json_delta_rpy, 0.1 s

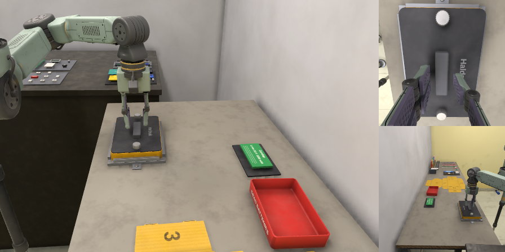R 536 122 78, 0 0 -100, 100 0 0, 36. Base. Camera 566 -630 459, 14 87 -47, 99 -14 3

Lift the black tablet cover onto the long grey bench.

{"arm": {"position": {"x": 0.4, "y": -0.6, "z": 0.1}}}
